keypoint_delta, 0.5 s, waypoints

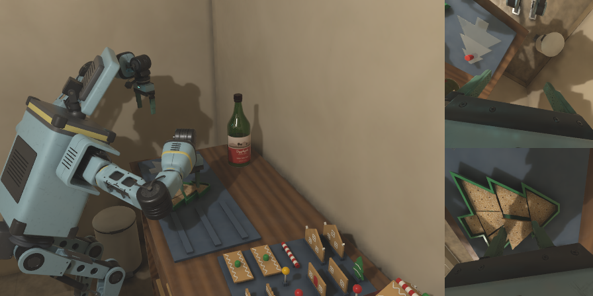R -156 800 1327, 0 100 0, 94 0 35, 53. L -372 610 1715, 0 100 0, -65 0 76, 110. Base. Camera 855, -1 43 90, 100 3 0

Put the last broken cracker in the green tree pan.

R501517499503499504494500500 B500500500
